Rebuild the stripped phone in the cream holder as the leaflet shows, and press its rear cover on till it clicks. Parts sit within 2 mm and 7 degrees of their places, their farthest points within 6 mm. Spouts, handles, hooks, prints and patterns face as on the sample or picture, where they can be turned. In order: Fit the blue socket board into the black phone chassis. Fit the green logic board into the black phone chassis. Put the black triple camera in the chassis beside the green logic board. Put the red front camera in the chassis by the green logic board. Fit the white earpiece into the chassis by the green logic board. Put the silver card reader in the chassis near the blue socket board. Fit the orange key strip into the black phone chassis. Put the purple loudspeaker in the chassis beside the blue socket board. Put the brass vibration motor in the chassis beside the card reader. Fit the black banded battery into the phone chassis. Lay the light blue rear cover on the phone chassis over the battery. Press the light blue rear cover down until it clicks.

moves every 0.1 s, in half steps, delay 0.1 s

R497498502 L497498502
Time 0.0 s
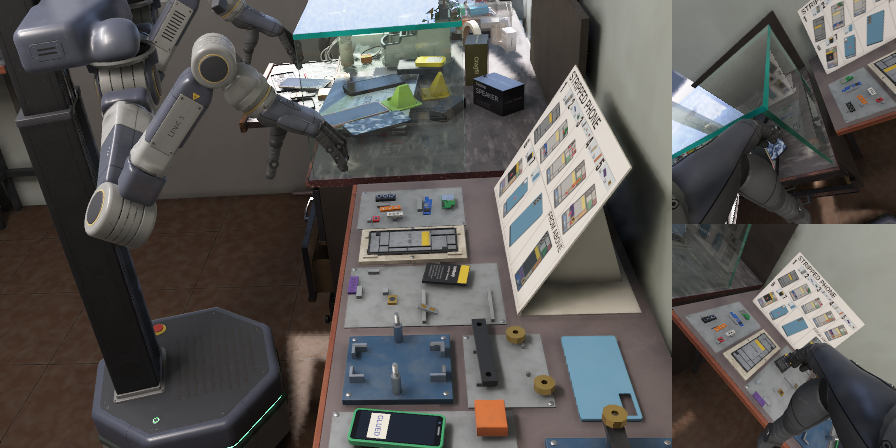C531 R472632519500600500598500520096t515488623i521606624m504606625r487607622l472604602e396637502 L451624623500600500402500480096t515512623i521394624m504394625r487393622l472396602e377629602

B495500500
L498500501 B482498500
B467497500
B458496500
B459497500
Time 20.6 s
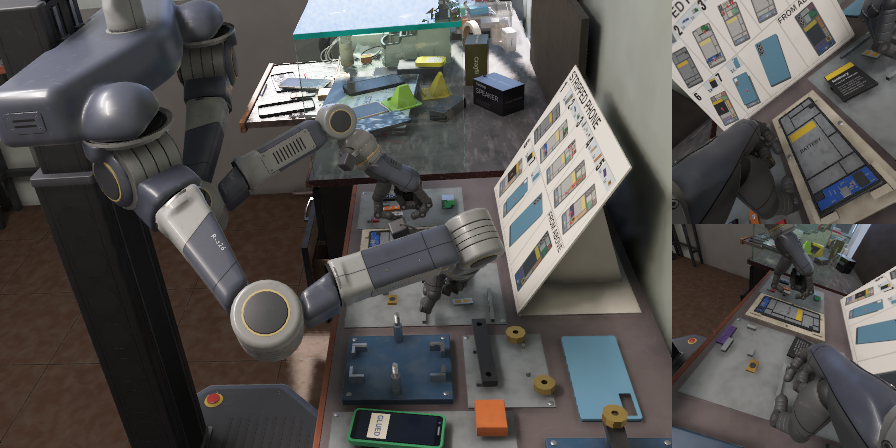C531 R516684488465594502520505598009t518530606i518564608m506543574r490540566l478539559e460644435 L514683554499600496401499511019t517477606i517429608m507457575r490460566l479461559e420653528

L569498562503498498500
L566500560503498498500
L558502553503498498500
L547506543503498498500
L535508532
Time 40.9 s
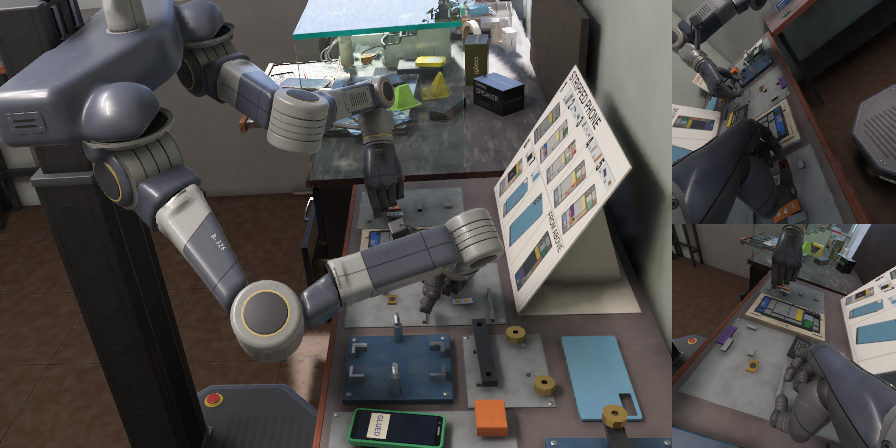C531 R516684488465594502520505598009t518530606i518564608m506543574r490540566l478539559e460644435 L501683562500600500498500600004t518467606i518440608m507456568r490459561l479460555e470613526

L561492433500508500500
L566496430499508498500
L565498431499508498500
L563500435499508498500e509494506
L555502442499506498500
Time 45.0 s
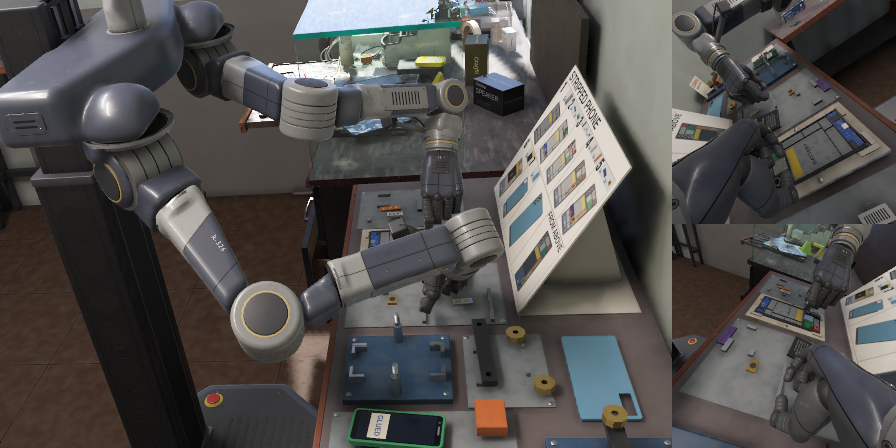C531 R516684488465594502520505598009t518530606i518564608m506543574r490540566l478539559e460645435 L522680545490599500509501600010t518471607i518436608m507457574r490460566l479461560e475611530

L443506581500502488500e510486508
L452510570501502490500
L462518556500500493500
L475522535
L486522519
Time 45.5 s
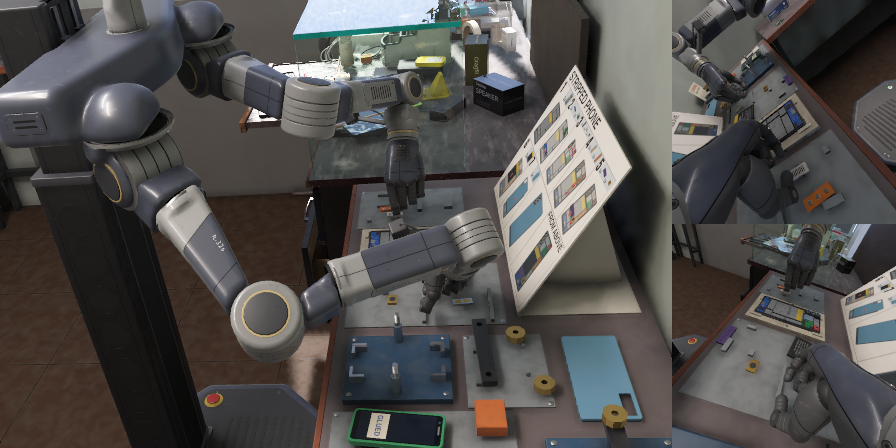C531 R516684488465594502520505598009t518530606i518564608m506543574r490540566l478539559e460645435 L510683563500600499510501600010t518471607i518436608m507457574r490460566l479461560e475611531

L492514510500500500500
hold
hold
hold
L500504500
L500510500502502499500
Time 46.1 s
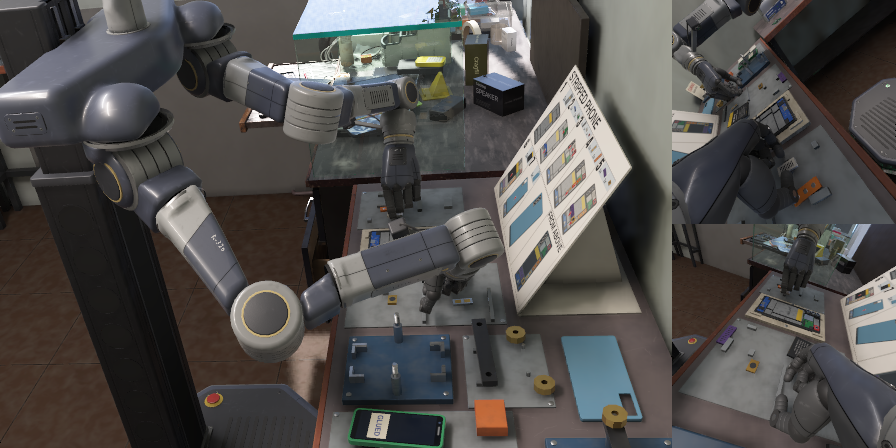C531 R516684488465594502520505598009t518530606i518564608m506543574r490540566l478539559e460645435 L509686564500600499510501600010t518471607i518436608m507457574r490460566l479461560e476613532

L498510501
L497508499
hold
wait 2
Lt500495500i500505500
hold
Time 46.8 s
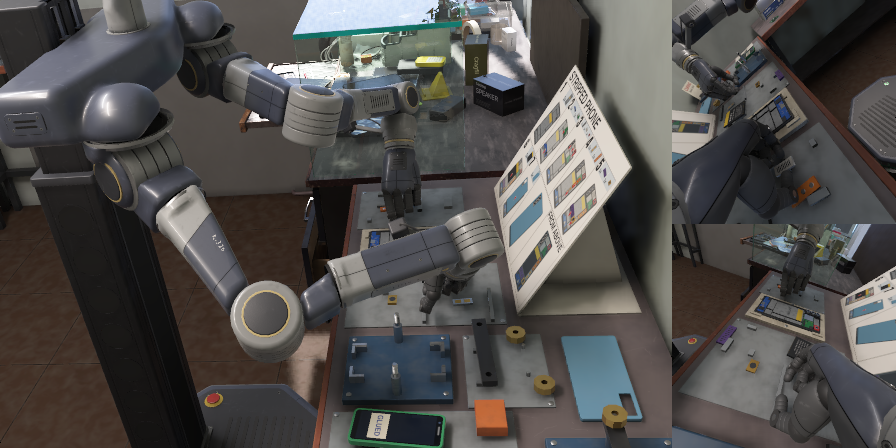C531 R516684488465594502520505598009t518530606i518564608m506543574r490540566l478539559e460645435 L509688564500600500511500599010t518471607i518436608m507457574r490460566l479461560e476615532

Li501506500
Lt500498500i501506500
Lt500501500i500501500
Lt500500499i500502498m500500499r500500499l500500499
Lm500500497r500500497l500500497
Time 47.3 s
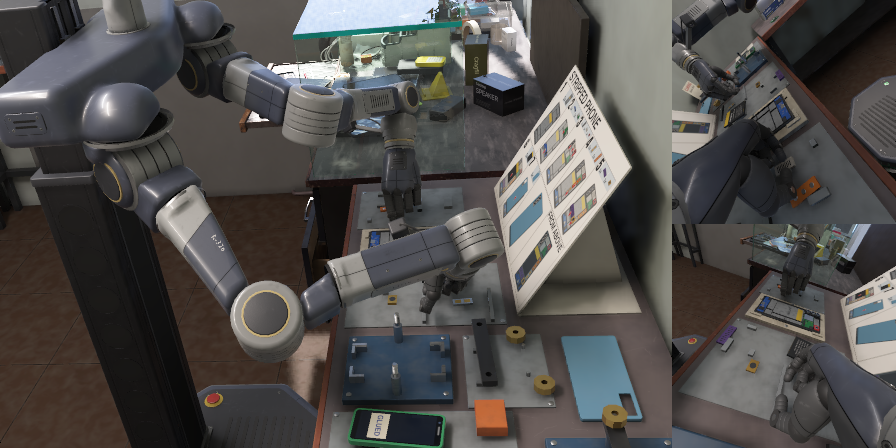C531 R516684488465594502520505598009t518530606i518564608m506543574r490540566l478539559e460645435 L509688564500600500511500599003t518467607i519442609m507457574r490460566l479461560e476615532

Lt500497499i500503499
Lm500500497r500500497l500500497
Lm500500497l500499498
Lt500498499m500500497r499499498
L498494501l500499499
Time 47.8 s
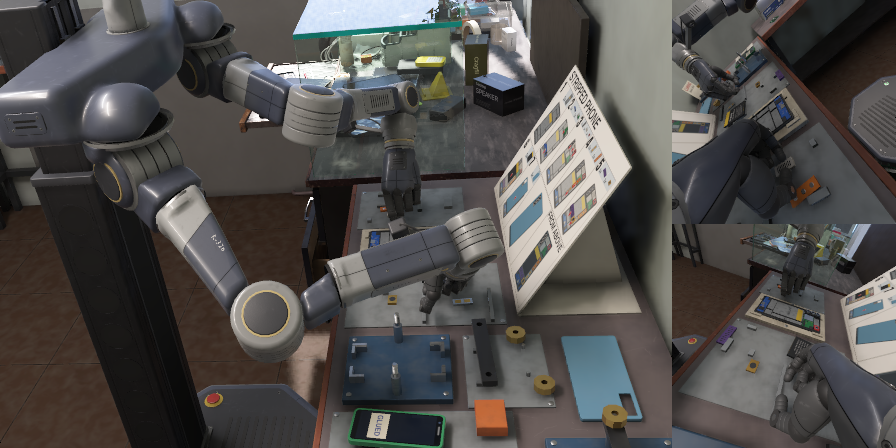C531 R516684488465594502520505598009t518530606i518564608m506543574r490540566l478539559e460645435 L509688564500600500511500599002t518467606i518442609m507456570r491460562l479460556e476615532

L498482501
L500468500499498498500e502476499
L502458499500494500500e499462496
Re504496502 L511458488500476500500e497440495
L525470472500452500500e483436485
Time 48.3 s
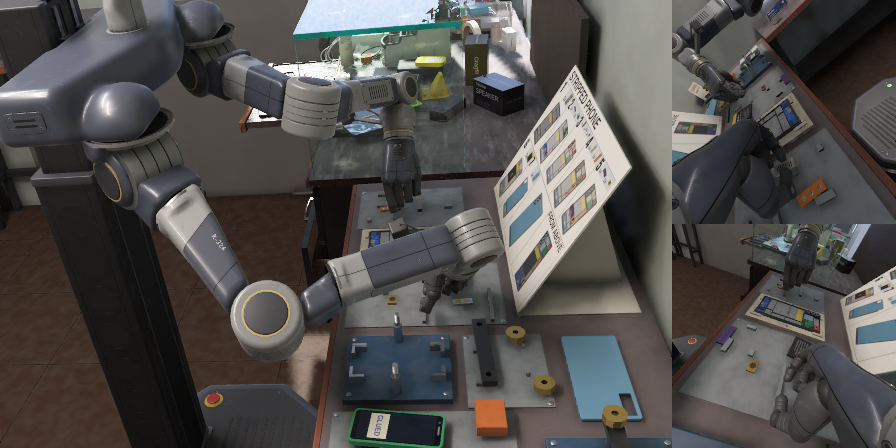C531 R516684488465594502520505598009t518530606i518564608m506543574r490540566l478539559e460644435 L509682564500600500509500600002t518467607i518442609m507457568r490459561l478459555e476610531

L531482460500436500500e467450476
L535490458500430500500e458476468
L537494459499430498500
L537500459499430498500
L536502457499428498500
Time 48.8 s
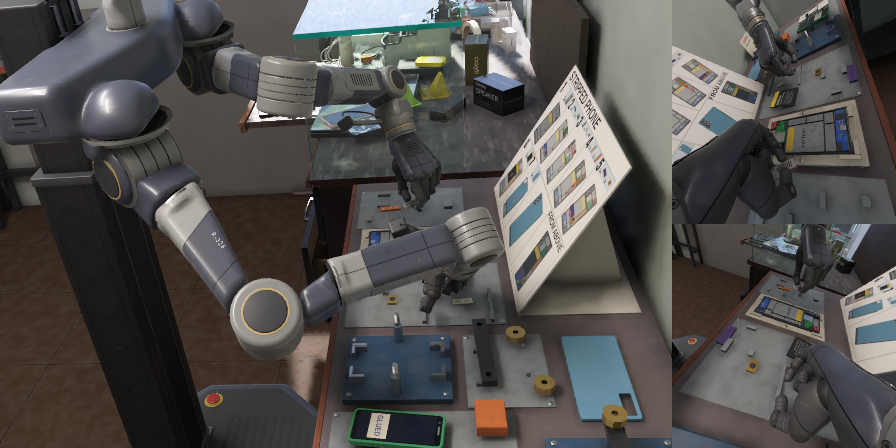C531 R516684488465594502520505598009t518530606i518564608m506543574r490540566l478539559e460644435 L518677553500600500452500588002t518467607i518442609m507457568r490459561l478459555e466598524

L536500457501428497500
L537502459502430499500
L536508460500430500500e436520475
L534516464499436498500e449526481
L526526471501446497500
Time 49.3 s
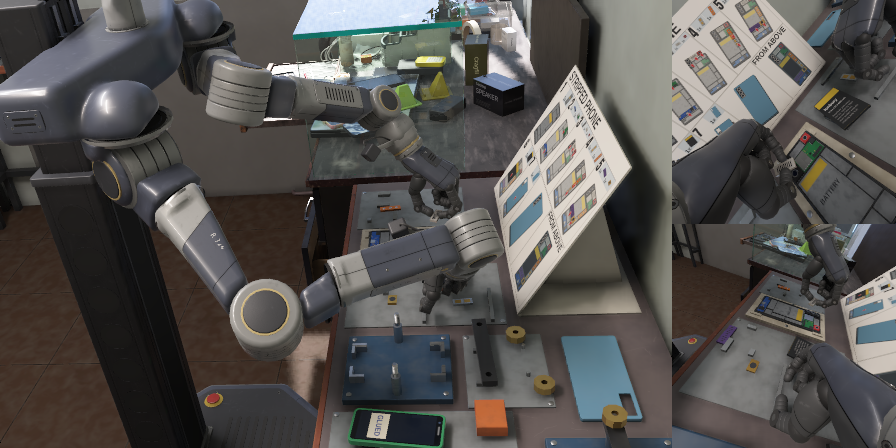C531 R516684488465594502520505598009t518530606i518564608m506543574r490540566l478539559e460644435 L529678542499600500408500538002t518467607i518442609m507457568r490459561l478459555e448597515

L517528479501464497500
L510524489500484500500
L503516498500494500500
L500508500
hold
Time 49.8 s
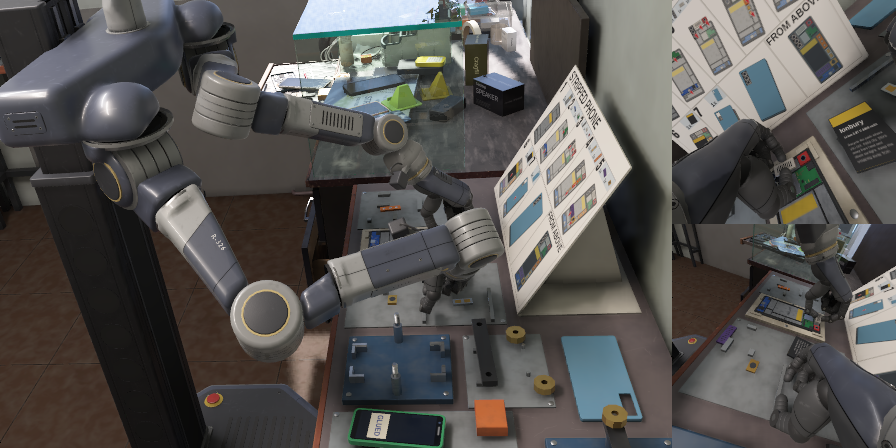C531 R516684488465594502520505598009t518530606i518564608m506543574r490540566l478539559e460644435 L533685537500600500400500510002t518467607i518442609m507457568r490459561l478459555e444599514

hold
hold
L499504506484496501500
L499508506471494503500
L501508504479496502500
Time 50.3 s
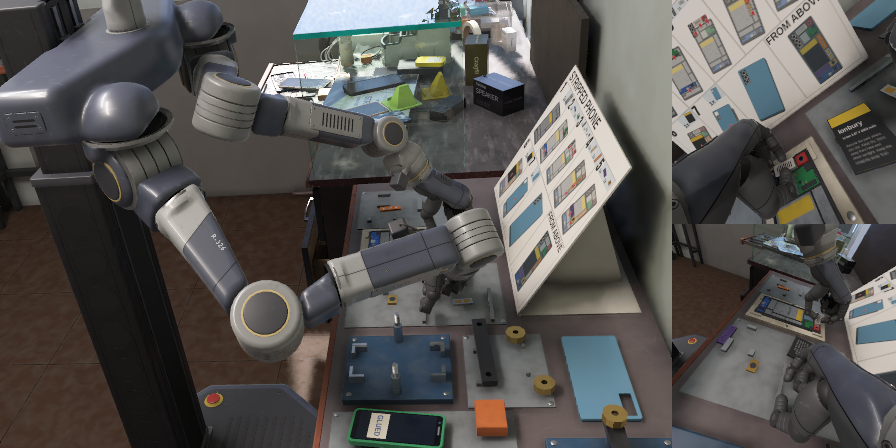C531 R516684488465594502520505598009t518530606i518564608m506543574r490540566l478539559e460644435 L533685536500600495400500508002t518467607i518442609m507457568r490459561l478459555e445600514

L499504503
hold
hold
hold
hold
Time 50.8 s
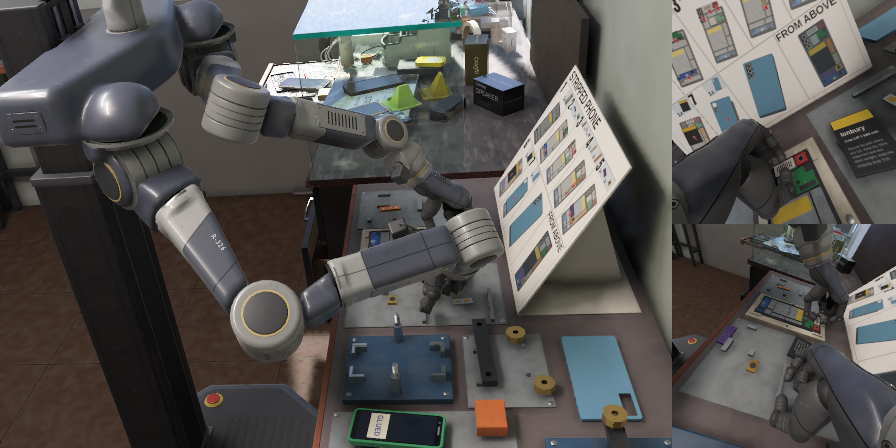C531 R516684488465594502520505598009t518530606i518564608m506543574r490540566l478539559e460644435 L533687536499599486400500507002t518467607i518442609m507457568r490459561l478459555e448602515

Lt500499500i500501500
L499498503t500501500i500499500
Lt500503500i500498500
Lt500504500i500496500
Lt500501500i499496500m500500503r500500502l500500502
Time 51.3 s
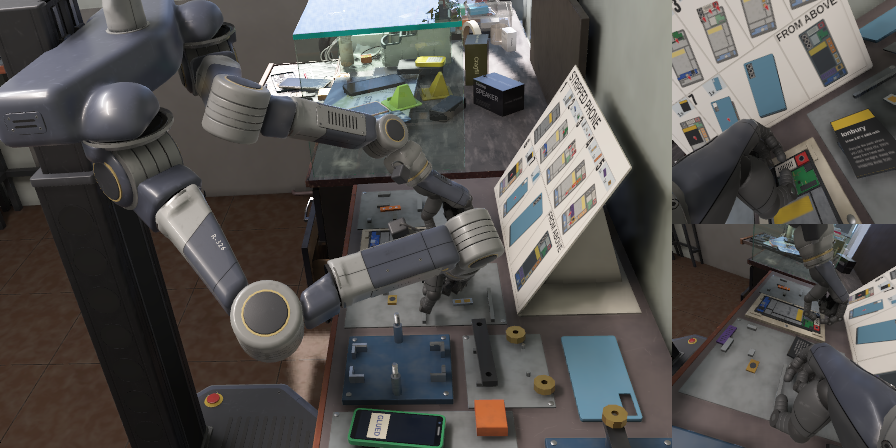C531 R516684488465594502520505598009t518530606i518564608m506543574r490540566l478539559e460644435 L534686536499599486400500507005t518469607i518441609m507457568r490459561l478459555e448602515

Lt500499500i499497499m500500504r500501503l501501503
Li500499499m500500504r500501504
Lr500500502l501501502
Lm500500502r500500502
Ll500500501
Ll500500501
hold
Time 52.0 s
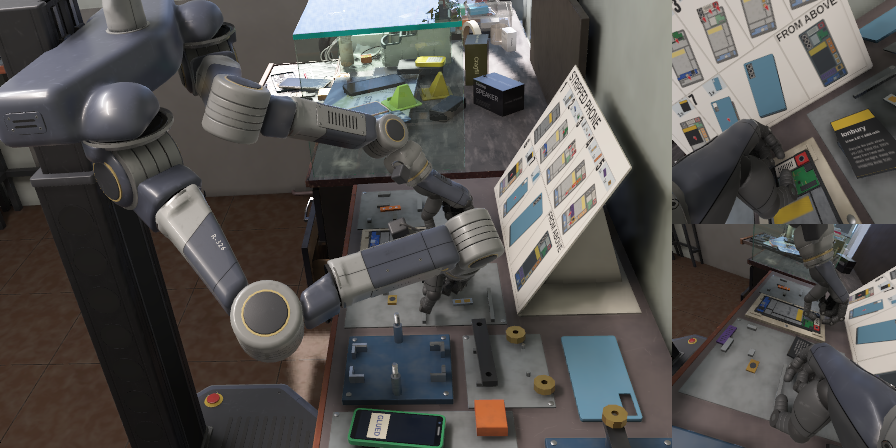C531 R516684488465594502520505598009t518530606i518564608m506543574r490540566l478539559e460644435 L534686536499599486400500507007t518468607i518438608m507457574r490460566l479461559e448602515

R499496503 L497496502t500504500i500496500
R505486504501498497500 L496482505t499512501i498488500
R513478506501494494500 L492470513t497515501i498485500e502472503
R523482509504482488500 L474472534503498501500t498511501i498489500
R532490512507470478500 L458480556506496501500
R537498512506466472500 L449488572507496500500
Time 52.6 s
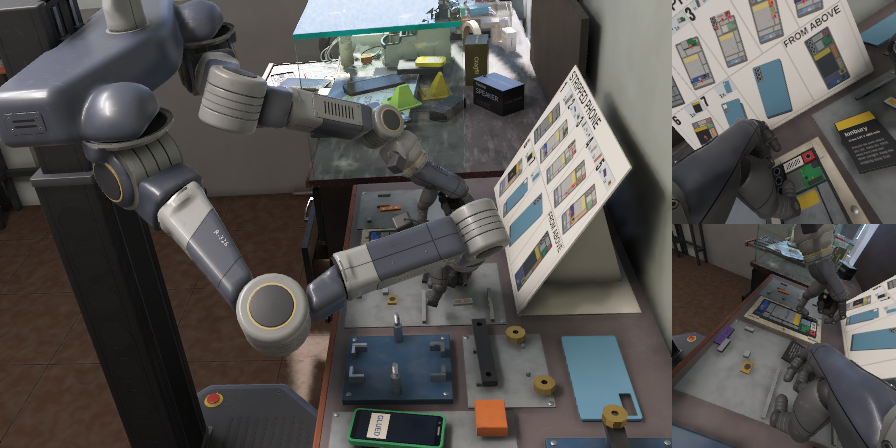C531 R519681489470595501513503599009t518530606i518564608m506543574r490540566l478539559e463642436 L531682540499599487400500506028t515483608i516423608m507457574r490460566l479461559e447597515

R535506510505466471500 L446496578510496501500
R530516509505468471500 L445500577510496501500e492516496
R523524509503470472500 L445500577510496501500e499518498
R513526506500480481500 L446502574510496501500e502522499
R508522504499490491500 L451508568509496499500
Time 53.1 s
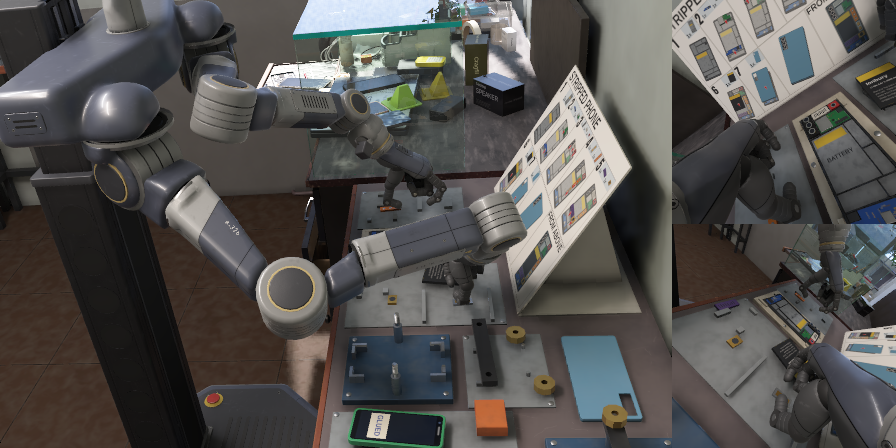C531 R529685491496600501482499598009t518530606i518564608m506543574r490540566l478539559e469641441 L517680560500600496400500502030t515484608i516422608m507457574r490460566l479461559e443601513

L461518554507496500500
R499502503 L471526540506498501500
L482528527503498501500
L490524514
R498498501 L496514508
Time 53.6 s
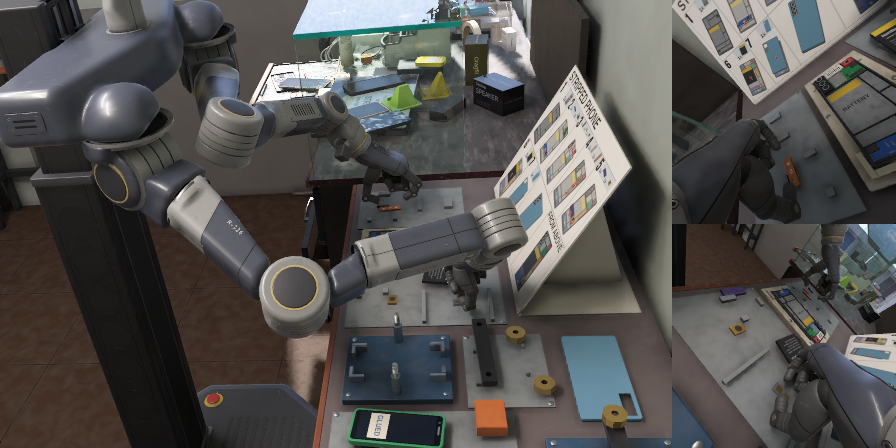C531 R531688492500600500477500597009t518530606i518564608m506543574r490540566l478539559e469641442 L507686574500600502400500499030t515484608i516422608m507457574r490460566l479461559e444612513

L498504504
hold
hold
hold
R497504502
R497510502499500498500
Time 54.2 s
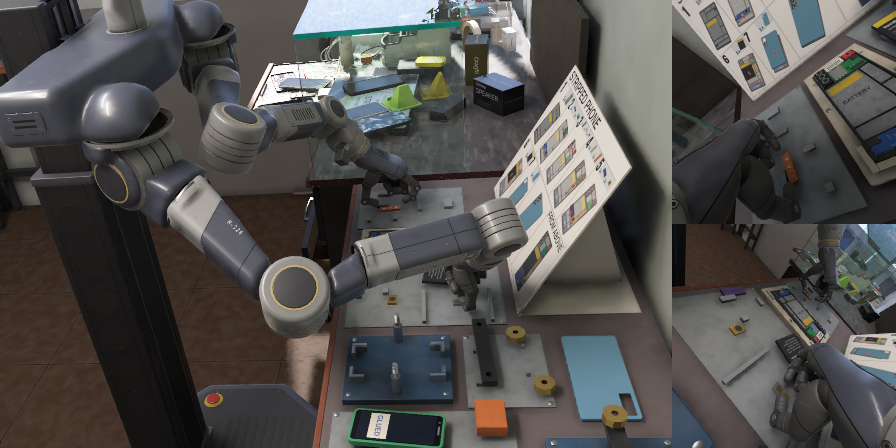C531 R531688492500600500477500597009t518530606i518564608m506543574r490540566l478539559e469641442 L507687575500600502400500499030t515484608i516422608m507457574r490460566l479461559e444614514

R496510501
R496508501
hold
hold
hold
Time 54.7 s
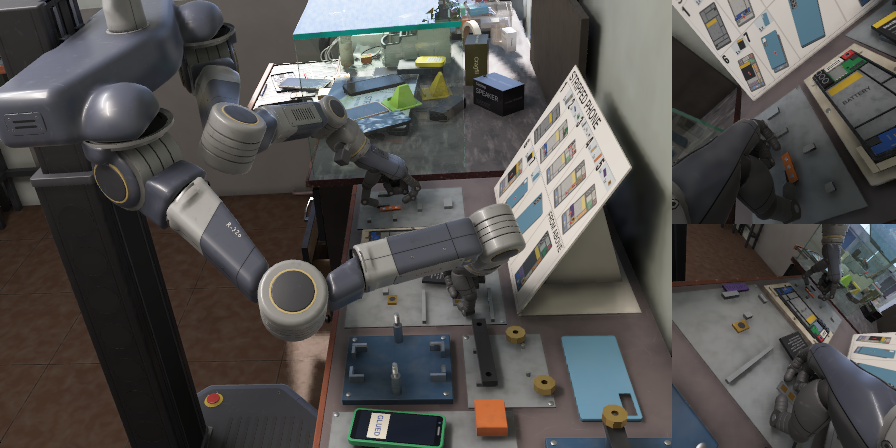C531 R530690492500600500477500597009t518530606i518564608m506543574r490540566l478539559e468642442 L507687574500600502400500499030t515484608i516422608m507457574r490460566l479461559e444613514

Rt500505500i500495500
hold
Ri501495500
Ri501495500
Rt500499500i500499500
Rt500499499i500499499m500500499r500500499l501500499
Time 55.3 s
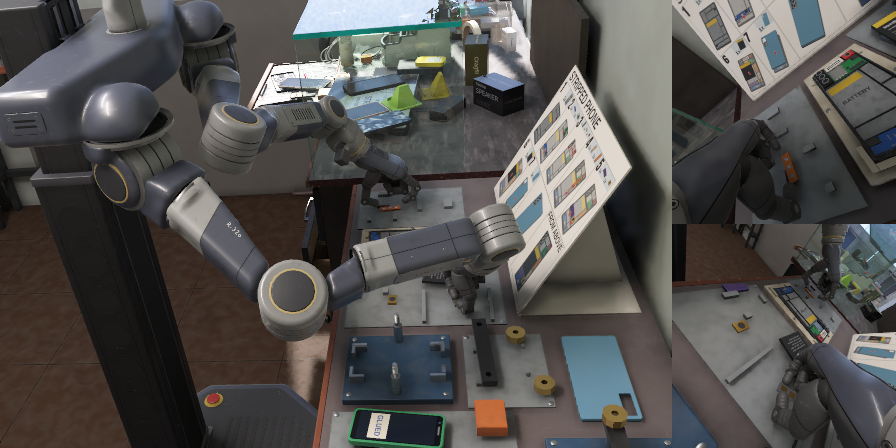C531 R530690492500600500477500597002t517534607i519559608m506543574r490540566l478539559e468642442 L507687574500600502400500499030t515484608i516422608m507457574r490460566l479461559e444613514

Rm500500497r500500497l501501498
Rt500501499i500497499
Rm500500497r500500497l500500498
Rr500501498
Rl500500499
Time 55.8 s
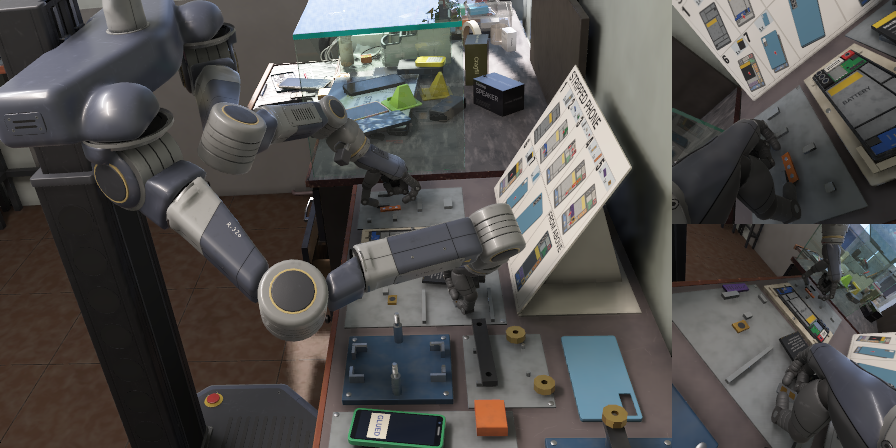C531 R530690491500600500477500597002t517533606i518558608m506543571r490540563l479540557e468642442 L507687574500600502400500499030t515484608i516422608m507457574r490460566l479461559e444613514

R498492501m500500499
R498480501
R496468505
R493462512500502500500e503486493
R482466531500506500500e496494491
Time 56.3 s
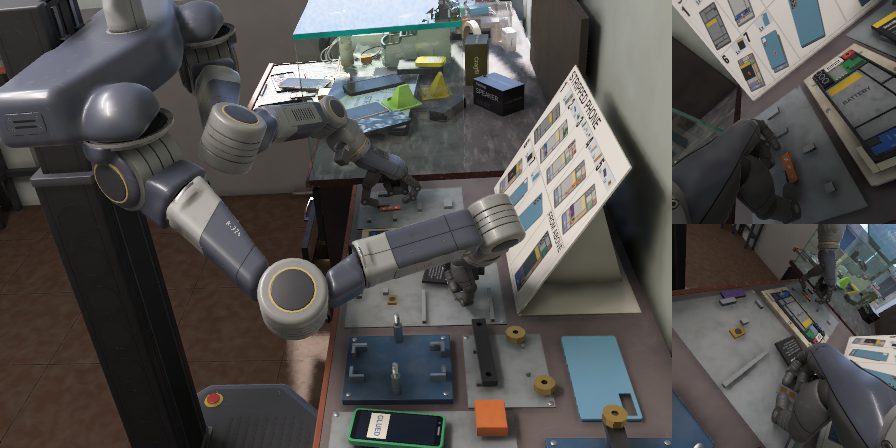C531 R530685492500600500477500597002t517533606i518558608m506543569r490541562l479540556e469641441 L507687574500600502400500499030t515484608i516422608m507457574r490460566l479461559e444613514

R467476555500512500500e487512494
R456488575500516500500e481524500
R450494583500520500500e482528505
R449500586500522500500e484530508 L498500501
R450500583503520501500e488526510
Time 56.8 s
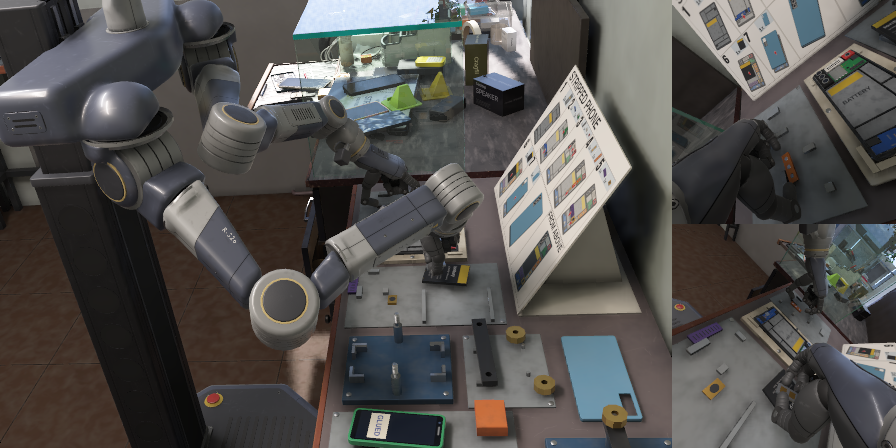C531 R520681510501600500492500600002t517533606i518558608m506543569r490541562l479540556e465645440 L507687575500600502400500499030t515484608i516422608m507457574r490460566l479461559e444613514

R452500577503518501500
R458500568500518500500
R465504556500514500500
R473510546500510500500
R480514535500506500500
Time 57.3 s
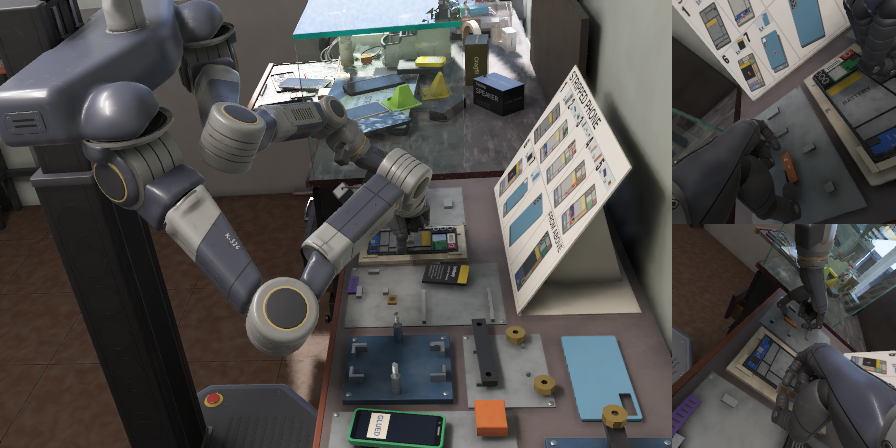C531 R509682528500600500507500600002t517533606i518558608m506543569r490541562l479540556e463651444 L507687574500600502400500499030t515484608i516422608m507457574r490460566l479461559e444613514

R485516522
R490512511
hold
R497500502
R498500501
hold
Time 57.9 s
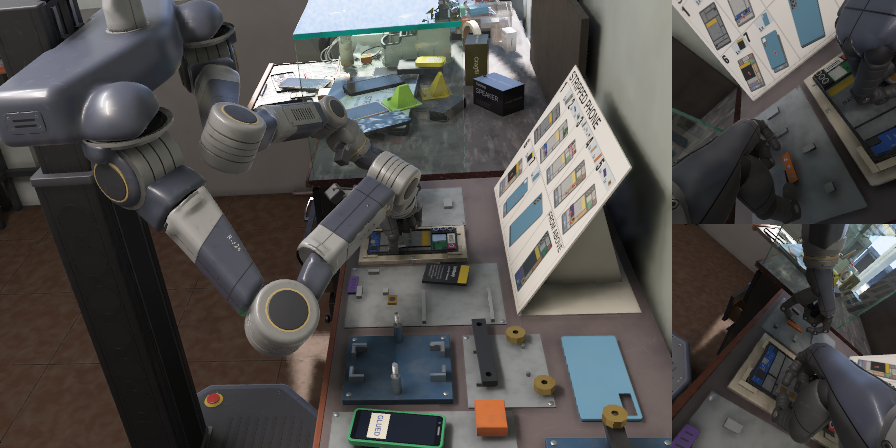C531 R506685532500600500509500600002t517533606i518558608m506543569r490541562l479540556e463653446 L507687574500600502400500499030t515484608i516422608m507457574r490460566l479461559e444613514

hold
R499504503502502506500
R499508503503504512500
R498506501501504509500
R498504501
hold
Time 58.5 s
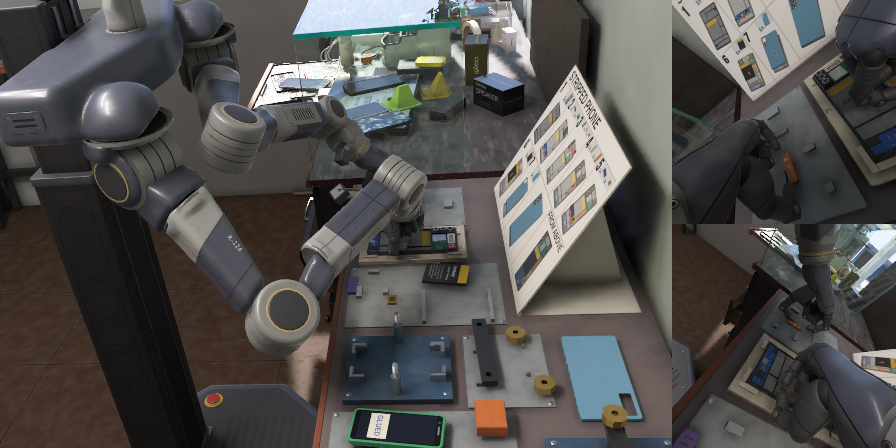C531 R506686533494600502512499599002t517533606i518558608m506543569r490541562l479540556e463654447 L507687574500600502400500499030t515484608i516422608m507457574r490460566l479461559e444613514

hold
hold
hold
R497498499499498498500
hold
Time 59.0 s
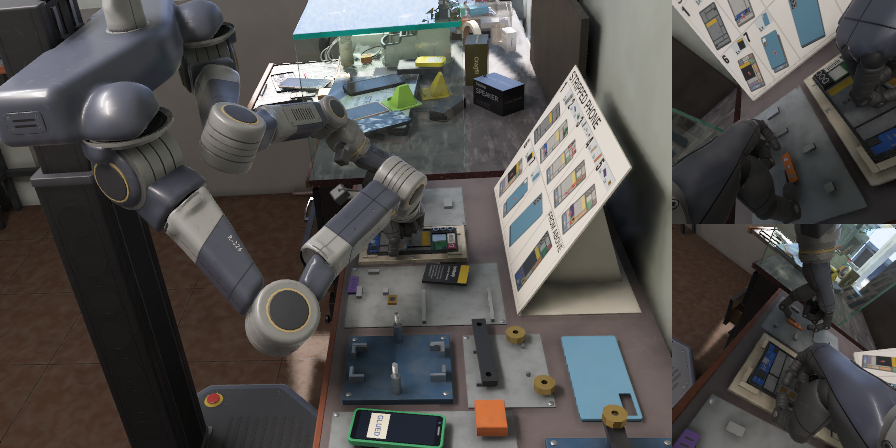C531 R506687533495600501512499599002t517533606i518558608m506543569r490541562l479540556e463654447 L507687574500600502400500499030t515484608i516422608m507457574r490460566l479461559e444613514

hold
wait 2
Rt500501500
Ri500499500
R498498501t500499500i500501500
Rt500497501i500503500
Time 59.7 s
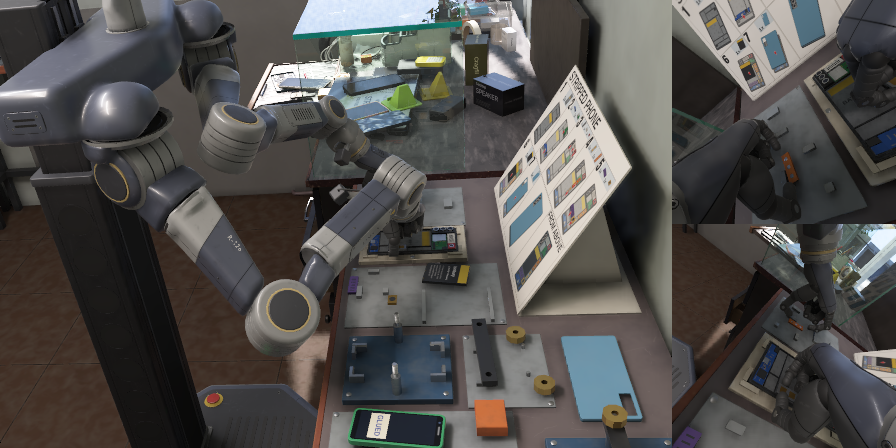C531 R506687532495600501511500599002t517533607i518558608m506543569r490541562l479540556e463654447 L507687574500600502400500499030t515484608i516422608m507457574r490460566l479461559e444613514

Rt500497500
Rt500500499i499504500m500500502r500500502l500500502
Rm500500504
Rt500501500i500501500m500500502r500500502
Rm500500502r500500502l500500501
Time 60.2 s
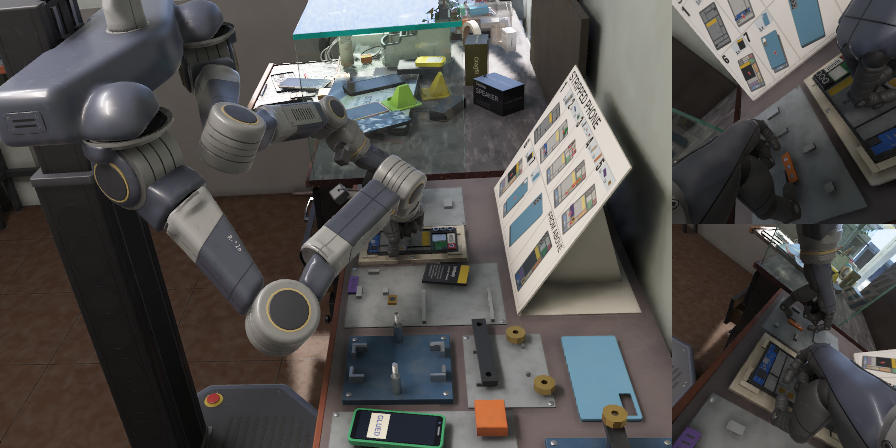C531 R506686532495600501511500599006t517532606i518562608m506543571r490541563l479540558e463653447 L507687574500600502400500499030t515484608i516422608m507457574r490460566l479461559e444613514

Rm500500502l500500501
hold
R498496501t500497500i499503500r500499501
R498482501500502500500l501499501
R494464499500504500500e512482492
R481450489499514498500
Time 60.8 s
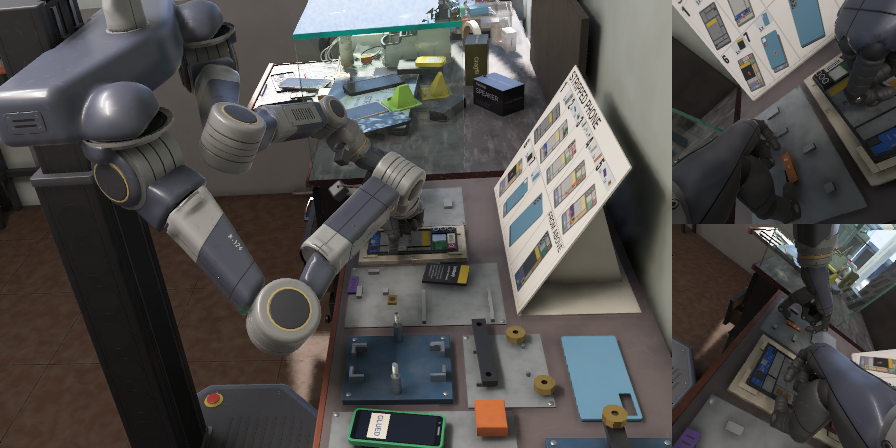C531 R506684532495600501512500599010t517529606i517565608m506543574r490540566l479539560e463653447 L507687574500600502400500499030t515484608i516422608m507457574r490460566l479461559e444613514

R462446475499528498500
R441464457497536499500
R425486448496540498500
R420496445498542497500
R420498445499542498500e395536471
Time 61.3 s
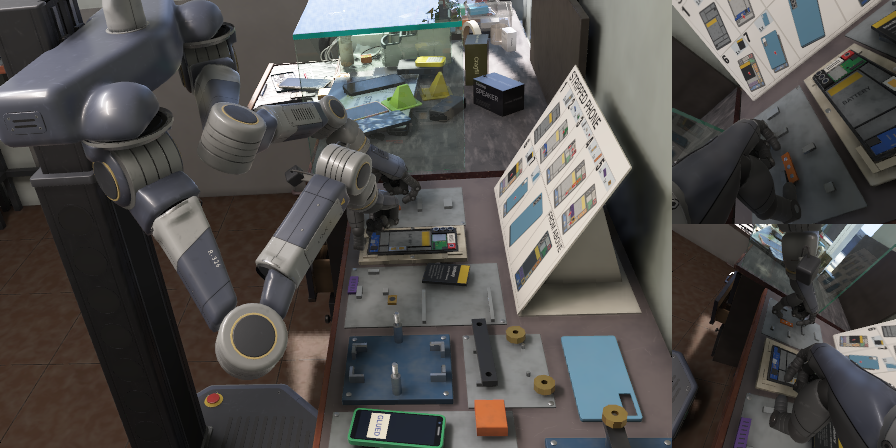C531 R492675522498600501541500591010t518529606i517565608m506543574r490540566l479539560e452655438 L507687574500600502400500499030t515484608i516422608m507457574r490460566l479461559e444613514

R423500448499540498500e393530479
R428502452496536498500e394524488
R439502459497528499500e405512490
R450504468497520499500e419498486
R463508476497512499500e438490486
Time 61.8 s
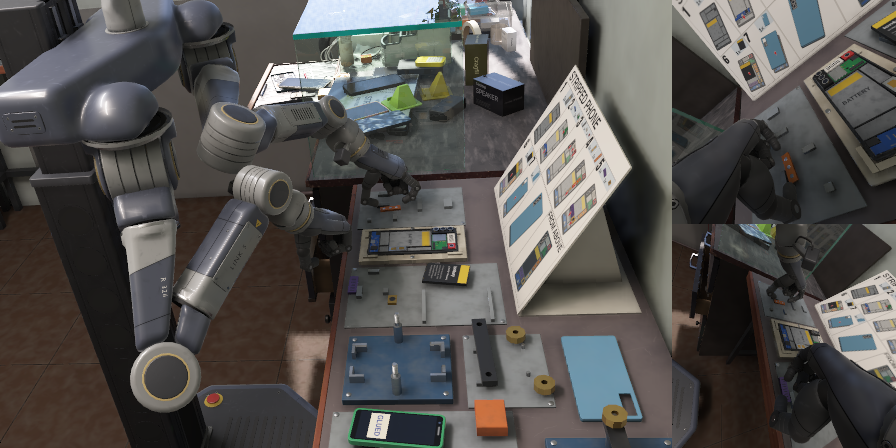C531 R473675508500600501569499572010t518529606i517565608m506543574r490540566l479539560e422663433 L507687574500600502400500499030t515484608i516422608m507457574r490460566l479461559e444613514

R476508485e455488486
R487506492e478492493
R494502499
hold
hold
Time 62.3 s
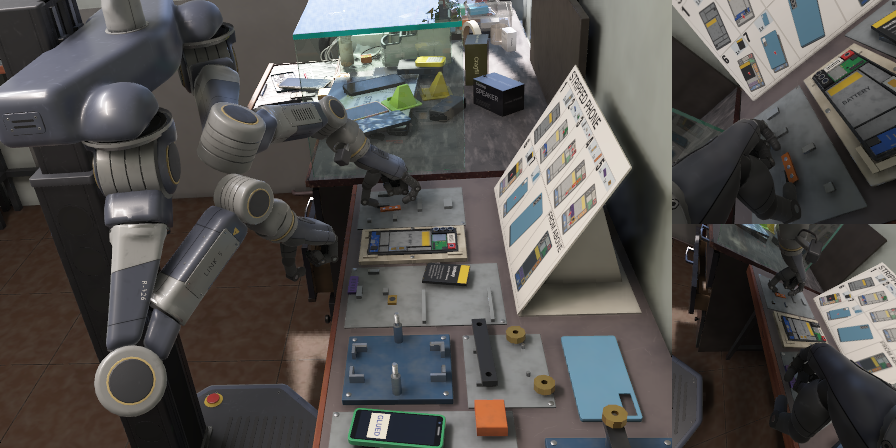C531 R469676505500600500571500570010t518529606i517565608m506543574r490540566l479539560e411661430 L507687574500600502400500499030t515484608i516422608m507457574r490460566l479461559e444613514

L498506501
L497512499
L497512499
L500510500499500498500
hold
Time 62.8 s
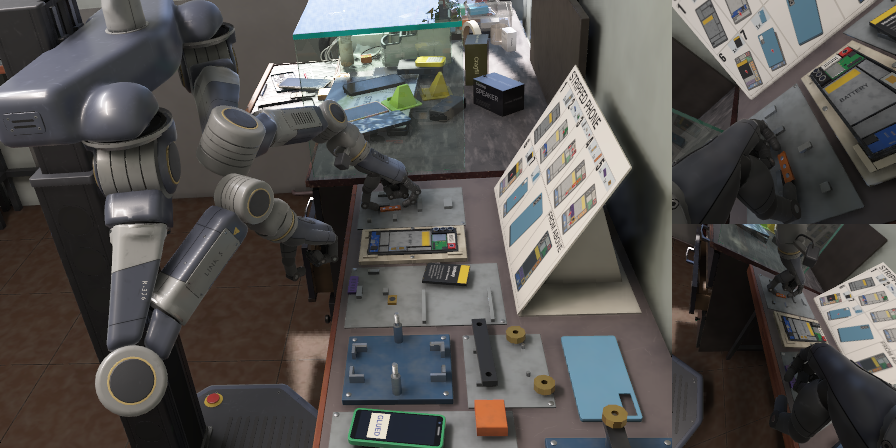C531 R469676505500600500571500570010t518529606i517565608m506543574r490540566l479539560e412661430 L507690574500600502400500499030t515484608i516422608m507457574r490460566l479461559e444615514

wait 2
Lt502493499i501505500
Lt502491499
Li500505500
Lt500501499i500501499
Lt499502499i500503499m500500499r500500499l500500499
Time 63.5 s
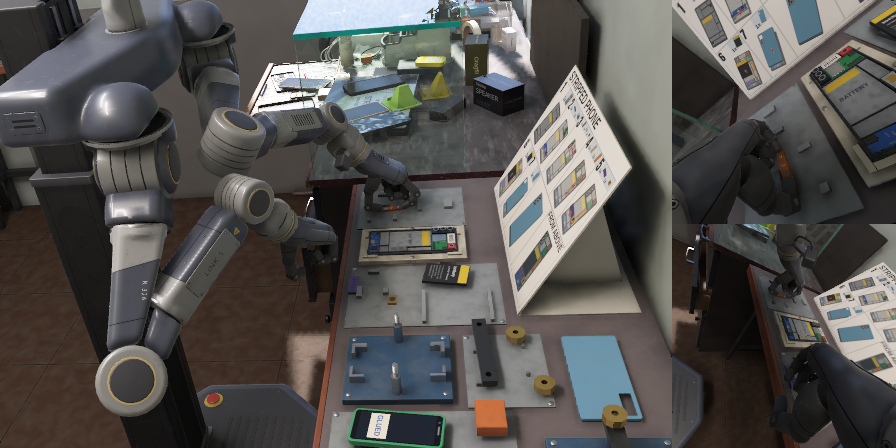C531 R469676505500600500571500570010t518529606i517565608m506543574r490540566l479539560e412661430 L507690574500600502400500499022t517478607i516425608m507457574r490460566l479461559e444616514

Lm500500498r500499498l500500498
Lm500500497r500500497l500500497
Lt500498500r500500497
Lm500500498r500499498
hold
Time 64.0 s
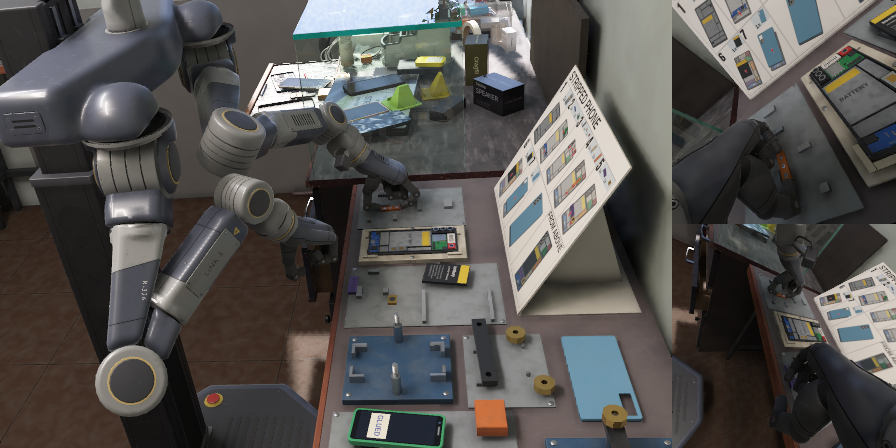C531 R469676505500600500571500570010t518529606i517565608m506543574r490540566l479539560e412661430 L507690574500600502400500499024t516480606i517427607m507457571r490460563l478461557e443616514

hold
Lt501499500m500500499l501499499
Le483528499
Le468554502
Le466560506
Le469554508
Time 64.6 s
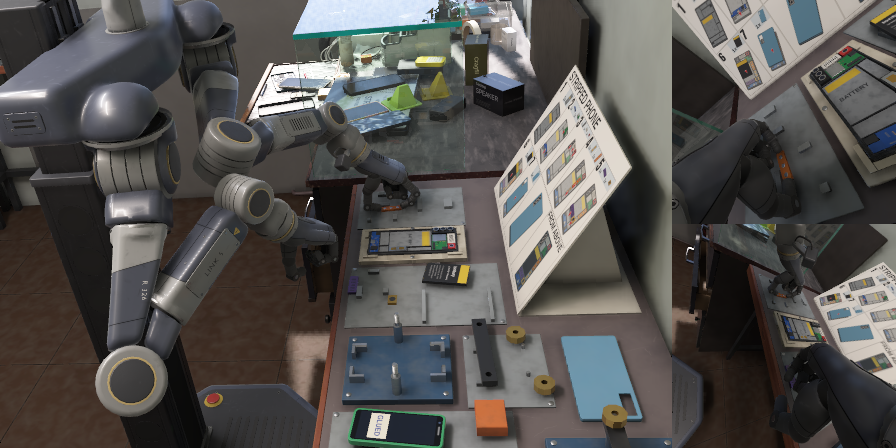C531 R469676505500600500571500570010t518529606i517565608m506543574r490540566l479539560e412661430 L507690574500600502400500499023t517480607i517427607m507457569r490459562l479460556e440622514

L498492501e476544511
L498480501e484524505
L499470498t500498499i500502500
L502462492
L506466470500502500500
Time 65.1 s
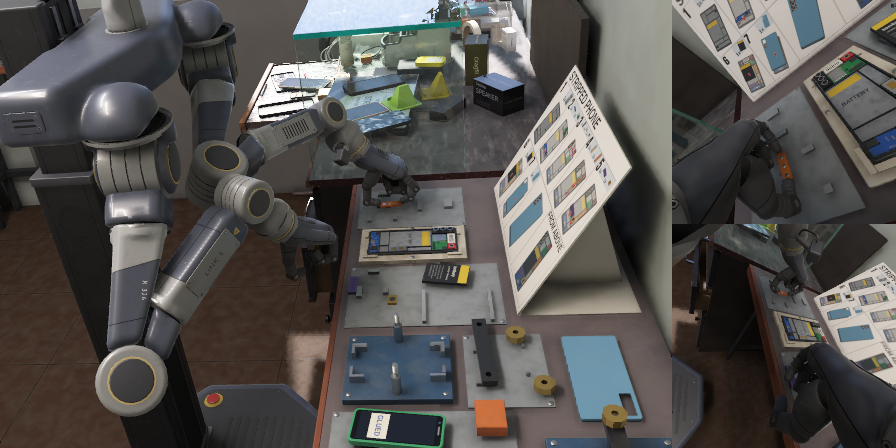C531 R469676505500600500571500570010t518529606i517565608m506543574r490540566l479539560e412661430 L507686574500600502400500499023t517480607i516427608m507457569r490459562l479460556e434630515

L512478442498506501500
L519490423498506501500
L521496412500506500500e460462490
L520498410499508498500e464464493
L521498415497508499500
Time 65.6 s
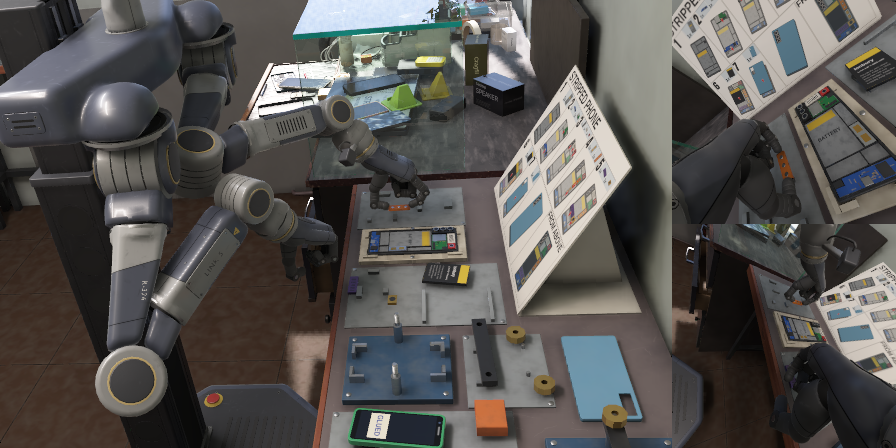C531 R469676505500600500571500570010t518529606i517565608m506543574r490540566l479539560e412661430 L511681557500600501400500503023t517479606i516427608m507457569r490459562l479460556e426620512

L520500425497506499500
L517502434499506498500
L511506445
L509510456500504500500e497494499
L505514468e503498501
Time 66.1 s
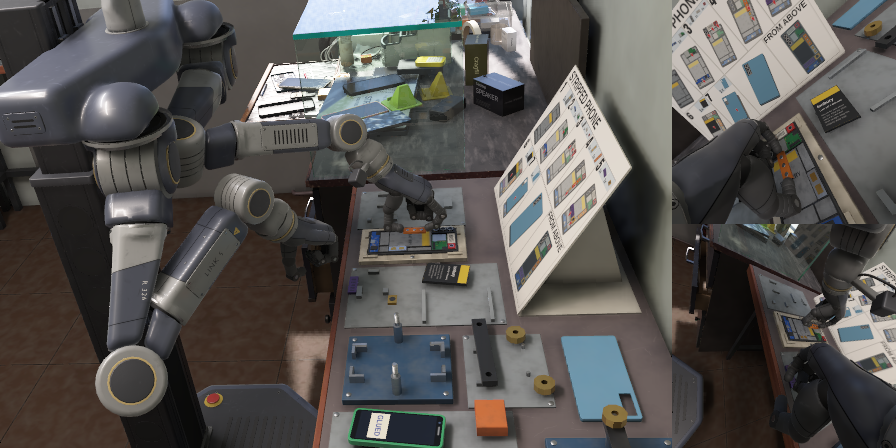C531 R469676505500600500571500570010t518529606i517565608m506543574r490540566l479539560e412661430 L516682536500600500400500509023t517479606i516427608m507457569r490459562l479460556e421616512

L504516481e503502501
L502512492
hold
hold
L497500502
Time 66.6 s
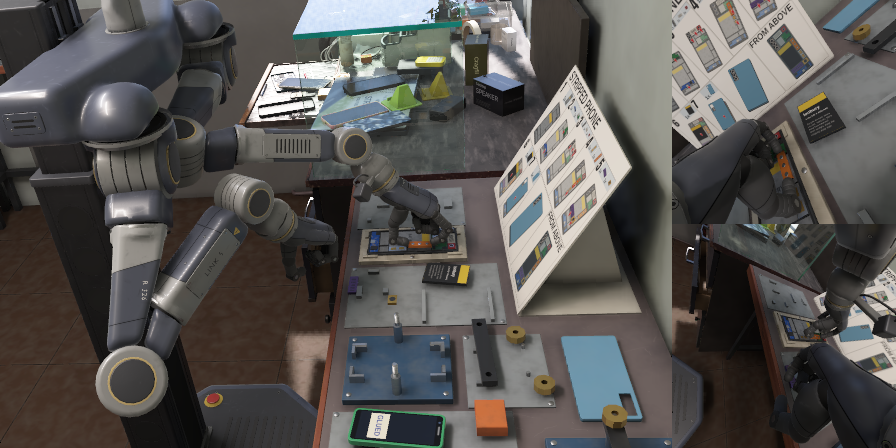C531 R469676505500600500571500570010t518529606i517565608m506543574r490540566l479539560e412661430 L518685531500600500401500510023t517479606i516427608m507457569r490459562l479460556e421616512

L497504502496502498500
L497506502495502496500
L498506504
L499504503499500498500
hold
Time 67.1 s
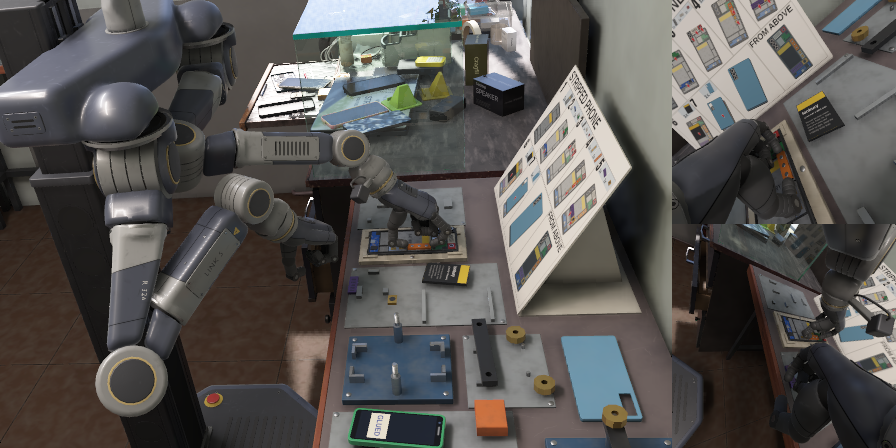C531 R469676505500600500571500570010t518529606i517565608m506543574r490540566l479539560e412661430 L518686531502600498401502511023t517479606i516427608m507457569r490459562l479460556e421618512

L498500501
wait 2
Lt500499500
L498498501i500501500
Lt500501500i500499500
L498496501t500502500i500497500
Lt499503500
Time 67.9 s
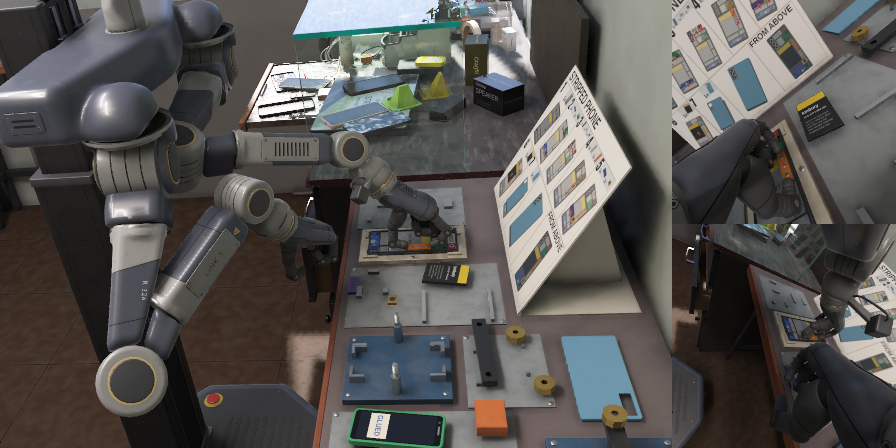C531 R469676505500600500571500570010t518529606i517565608m506543574r490540566l479539560e412661430 L518686531502600498401502511024t517480606i516426608m507457569r490459562l479460556e420618512

Lm500500502r500500502l500500502
Lm500500504
Lr500500502
Lm499500503r500500502l500500501
hold
